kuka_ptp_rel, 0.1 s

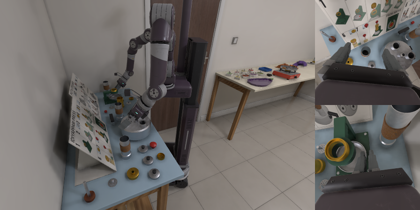R joints 27 42 64 62 116 37 14, 502 -277 61, 62 29 -73, 44 -90 2, 12. L joints 82 21 22 125 76 42 15, 245 445 253, 65 -10 -76, -20 -98 -4, 94. Torso joints 777. Base. Camera 104 1021 690, -1 -86 -52, -100 0 2

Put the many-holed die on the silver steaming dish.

R: PTP_REL {A1 1.56, A2 -2.70, A3 1.55, A4 2.63, A5 0.22, A6 -1.36, A7 -0.87}
R: GRIP(47.9)
